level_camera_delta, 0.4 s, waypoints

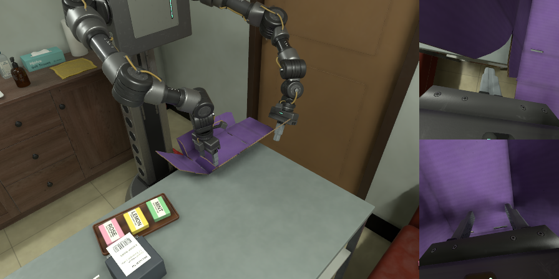R -42 813 932, 8 99 7, 68 0 -73, 68. L 243 788 1020, -28 89 -37, -66 10 74, 0. Base. Camera 1609, -3 61 79, 100 5 0

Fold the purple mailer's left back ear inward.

R498508498500500500501 L460500530474500477501 B500500501
